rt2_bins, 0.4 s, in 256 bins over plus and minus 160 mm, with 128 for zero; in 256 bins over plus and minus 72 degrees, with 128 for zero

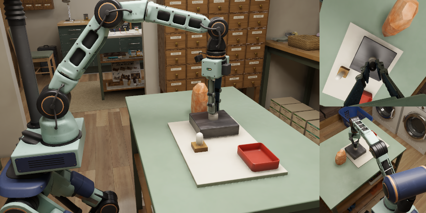R 595 -78 103, 1 0 -100, 73 69 0, 22. Base. Camera 251 -984 499, 15 91 -38, 99 -17 -3

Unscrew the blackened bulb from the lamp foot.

0 128 128 128 128 128 213 230 128 128 128
